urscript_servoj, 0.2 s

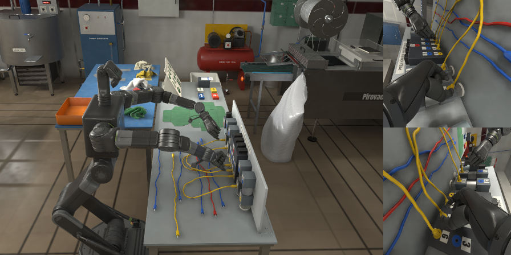R joints 102 16 -137 74 24 3 33, 645 -40 69, 66 -2 -75, 1 100 -2, 12, tips 15 28 124, 15 66 125, 6 43 74, -10 41 66, -21 39 60. L joints 77 49 -87 68 123 -38 -108, 648 283 85, 65 2 -76, -1 100 2, 13, tips 15 -27 124, 15 -66 125, 6 -44 74, -10 -40 66, -22 -39 60. Torso joints 305. Base. Camera 359 -1601 1181, 6 88 -48, 100 -5 3
servoj([1.7771, 0.2808, -2.3838, 1.2845, 0.4261, 0.0446, 0.5828]) # right
rq_move(222) # right
set_thumb([0.015, 0.028, 0.124]) # right
set_index([0.015, 0.066, 0.125]) # right
set_middle([0.006, 0.043, 0.074]) # right
set_ring([-0.010, 0.041, 0.066]) # right
set_little([-0.021, 0.039, 0.060]) # right
servoj([1.3444, 0.8584, -1.5153, 1.1798, 2.1493, -0.6565, -1.8837]) # left
rq_move(221) # left
set_thumb([0.015, -0.027, 0.124]) # left
set_index([0.015, -0.066, 0.125]) # left
set_middle([0.006, -0.044, 0.074]) # left
set_ring([-0.010, -0.040, 0.066]) # left
set_little([-0.022, -0.039, 0.060]) # left
set_torso([0.305])
set_base([0.000, 0.000, 0.0000])

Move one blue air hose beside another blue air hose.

servoj([1.9043, 0.3294, -2.4155, 1.4945, 0.4786, -0.1439, 0.6276]) # right
rq_move(223) # right
set_thumb([0.015, 0.027, 0.124]) # right
set_index([0.015, 0.067, 0.125]) # right
set_middle([0.006, 0.044, 0.074]) # right
servoj([1.5345, 0.9665, -1.7528, 1.4330, 1.9115, -0.4780, -1.4476]) # left
set_index([0.015, -0.067, 0.125]) # left
set_little([-0.021, -0.039, 0.059]) # left
set_torso([0.306])
set_base([0.000, 0.000, -0.0002])
